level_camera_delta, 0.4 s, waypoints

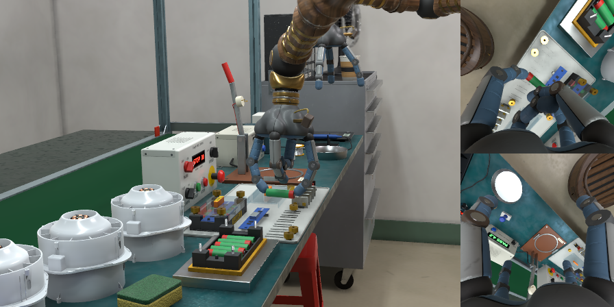R 295 151 1985, 0 100 0, -32 0 -95, 195, tips 0 -110 179, 109 0 179, 0 109 179, -109 0 179. L 104 333 1361, -8 98 -17, -40 -19 -89, 0, tips 0 -15 156, 40 0 180, 0 25 112, -40 0 180. Base. Camera 426, -1 18 98, 100 3 0

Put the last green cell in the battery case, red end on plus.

R500500499500500500500t500500500m500500500 L466484424497496501500t500498498i486500495m500501502r515500495 B500500500
